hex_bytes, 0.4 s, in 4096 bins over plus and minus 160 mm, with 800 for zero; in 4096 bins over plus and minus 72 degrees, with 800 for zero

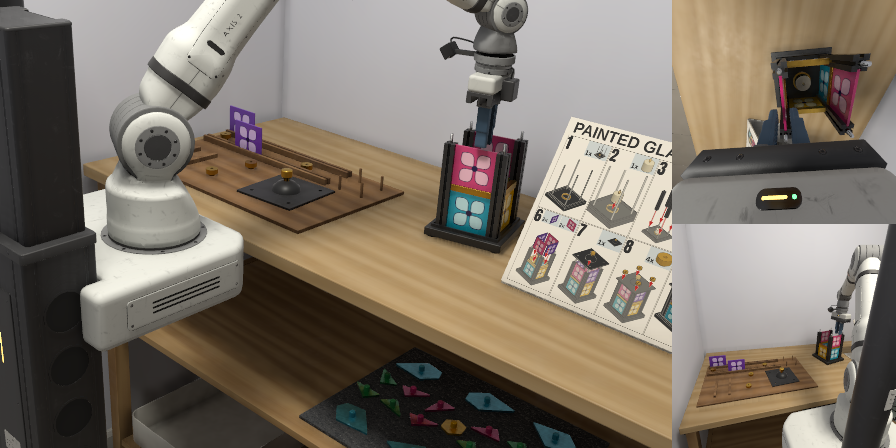R 287 424 1417, 0 100 0, 48 0 88, 16. Base. Camera 626, 2 39 92, 100 -6 0

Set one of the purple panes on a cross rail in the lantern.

BAD8D56A67FF7FF824D37800800800
